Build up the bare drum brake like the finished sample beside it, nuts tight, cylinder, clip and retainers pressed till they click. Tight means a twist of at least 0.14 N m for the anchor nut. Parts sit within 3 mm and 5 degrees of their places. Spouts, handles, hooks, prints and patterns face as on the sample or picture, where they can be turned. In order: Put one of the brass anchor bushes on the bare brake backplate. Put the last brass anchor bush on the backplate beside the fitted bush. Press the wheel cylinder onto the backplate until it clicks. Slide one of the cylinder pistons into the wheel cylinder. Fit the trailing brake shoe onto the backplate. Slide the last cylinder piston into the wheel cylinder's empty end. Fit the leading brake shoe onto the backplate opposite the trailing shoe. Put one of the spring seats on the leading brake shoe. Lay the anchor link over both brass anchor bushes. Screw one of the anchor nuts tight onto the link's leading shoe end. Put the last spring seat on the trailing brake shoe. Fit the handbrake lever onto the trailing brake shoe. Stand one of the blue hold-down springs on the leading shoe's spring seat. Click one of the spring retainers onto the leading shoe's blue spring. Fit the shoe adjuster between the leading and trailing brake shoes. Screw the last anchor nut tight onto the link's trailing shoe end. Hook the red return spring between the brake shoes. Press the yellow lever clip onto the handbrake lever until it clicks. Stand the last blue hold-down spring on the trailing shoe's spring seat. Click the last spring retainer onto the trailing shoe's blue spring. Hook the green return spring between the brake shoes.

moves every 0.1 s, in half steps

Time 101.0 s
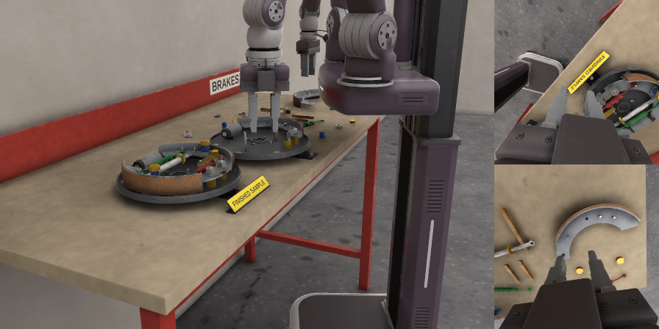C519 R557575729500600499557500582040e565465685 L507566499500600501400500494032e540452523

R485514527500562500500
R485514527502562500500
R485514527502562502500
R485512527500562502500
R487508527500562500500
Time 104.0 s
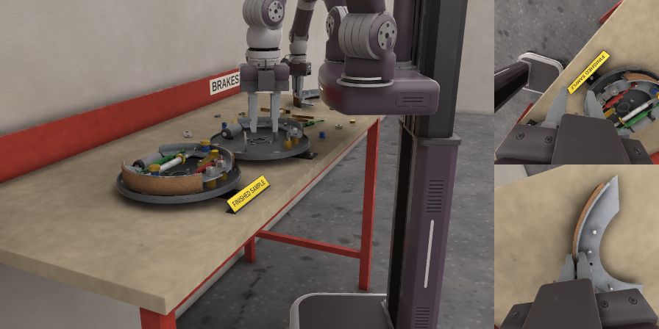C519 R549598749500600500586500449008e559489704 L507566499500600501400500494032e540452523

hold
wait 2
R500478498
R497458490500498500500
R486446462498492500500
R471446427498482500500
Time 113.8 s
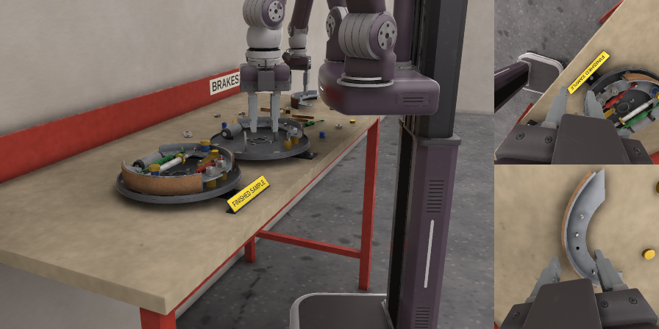C519 R548590737500600500591500459060e558478695 L507566499500600501400500494032e540452523

hold
hold
hold
hold
R505506509
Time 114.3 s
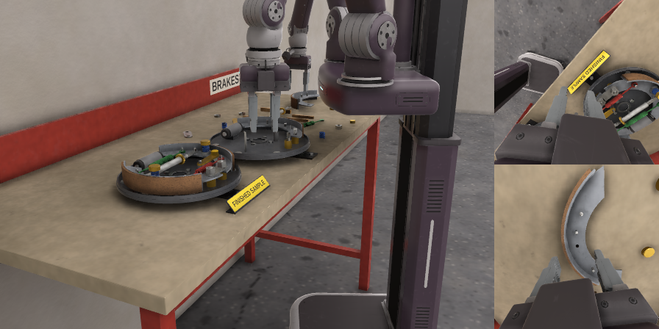C519 R548590737500600500591500459060e558477695 L507566499500600501400500494032e540452523

R508516519500498498500
R506526517
R505532511
R504532502
R500530498
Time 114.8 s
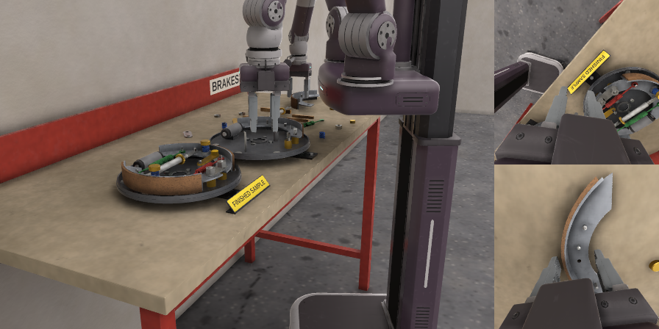C519 R549598740501600499592499460060e558484700 L507566499500600501400500494032e540452523

R500522498
R500514498
hold
R502500498
hold
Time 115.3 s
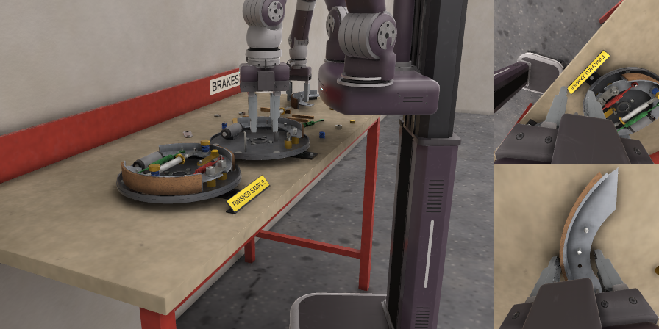C519 R549601740501600500592499460060e558487701 L507566499500600501400500494032e540452523

R500498498500500500460
R500498498500500500460
R500498498500500500460
R500498498500500500490
R500498498502500502490
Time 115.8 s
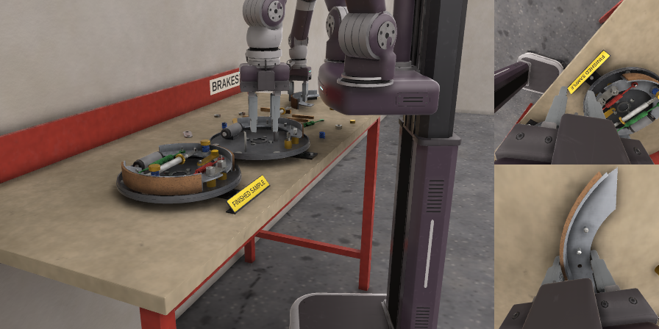C519 R549601740501600500592499460046e558487701 L507566499500600501400500494032e540452523

R500498498502500502490
hold
hold
hold
hold
R500498498500500500514
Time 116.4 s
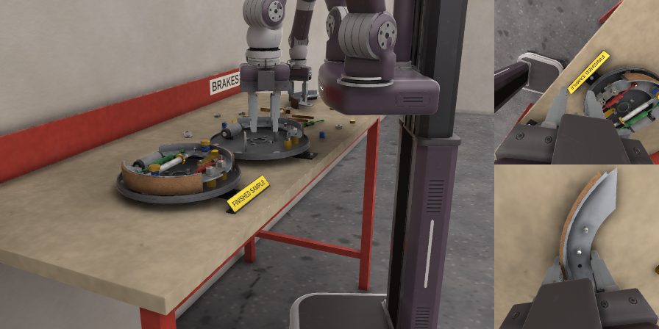C519 R549601740501600500592499460046e558487701 L507566499500600501400500494032e540452523

R500496498
R500484498
R502470498
R501458494
R497452490
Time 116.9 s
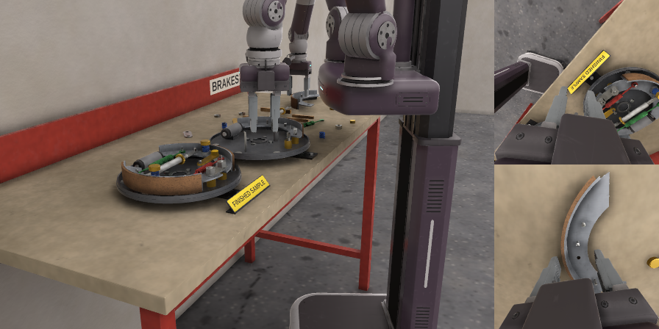C519 R549595739501600500592499460060e558482698 L507566499500600501400500494032e540452523

R494462483
R494476483500500502500
R495488489
hold
hold
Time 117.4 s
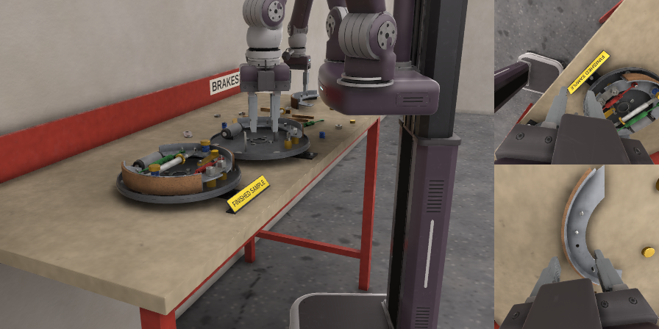C519 R547590736500600500592500460060e558477695 L507566499500600501400500494032e540452523

hold
hold
R507506509500498500503
R510516519
R508526517
